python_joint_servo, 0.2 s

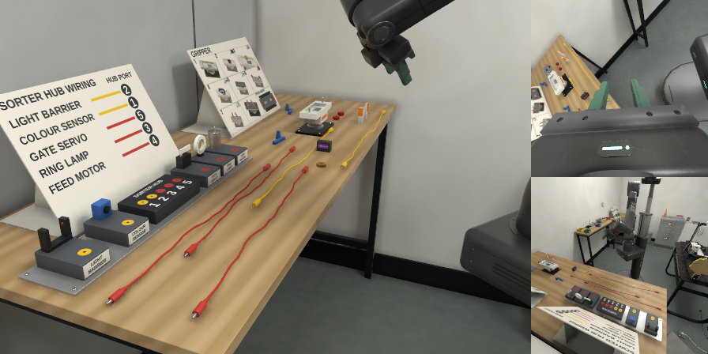R joints -46 19 105 -39 86 -20, 408 87 285, 20 -71 -68, -95 4 -32, 40. Torso joints 460. Base. Camera -293 855 465, 78 -49 -39, -53 -85 0
arm.servo_j([-0.808, 0.325, 1.830, -0.687, 1.504, -0.349])
arm.gripper.move(0.040)
torso.move(0.460)
base.move(0.000, 0.000, 0.000)

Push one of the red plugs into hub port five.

arm.servo_j([-0.854, 0.477, 1.633, -0.484, 1.654, -0.175])
